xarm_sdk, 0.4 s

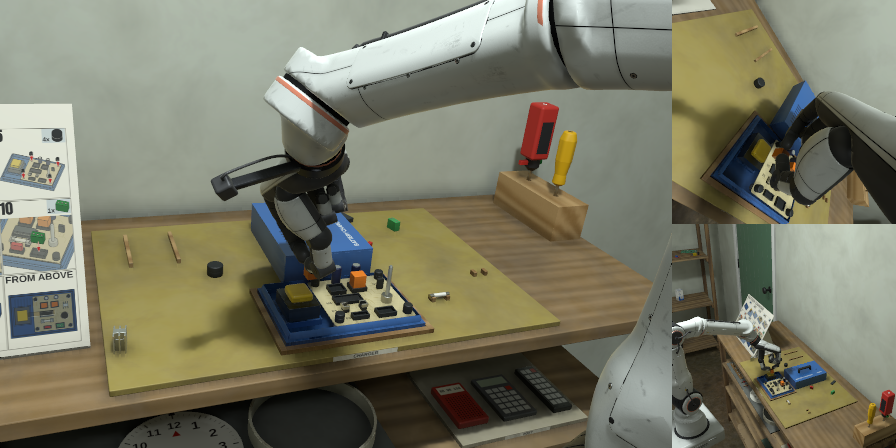R 537 -24 904, -10 -32 -94, 99 -15 -5, 1, tips 25 50 155, 26 82 156, 9 64 89, -15 61 79, -31 59 72. Base. Camera -108 389 1310, 75 -52 -41, -53 -84 9
arm.set_servo_cartesian([536.6, -24.0, 904.0, -176.8, 19.5, 82.6])
arm.set_gripper_position(6)
arm.move_thumb(24.6, 50.5, 154.6)
arm.move_index(25.6, 81.8, 156.3)
arm.move_middle(9.5, 63.6, 89.1)
arm.move_ring(-14.6, 60.9, 79.3)
arm.move_little(-31.1, 59.3, 71.8)
base.move(0.0, 0.0, 0.0)

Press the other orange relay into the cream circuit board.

arm.set_servo_cartesian([552.3, -75.7, 880.0, -176.4, 20.3, 77.7])
arm.set_gripper_position(0)
arm.move_thumb(25.6, 60.3, 150.0)
arm.move_index(27.3, 73.2, 151.8)
arm.move_middle(9.4, 63.4, 89.3)
arm.move_ring(-15.0, 61.4, 79.0)
arm.move_little(-30.2, 58.9, 72.2)
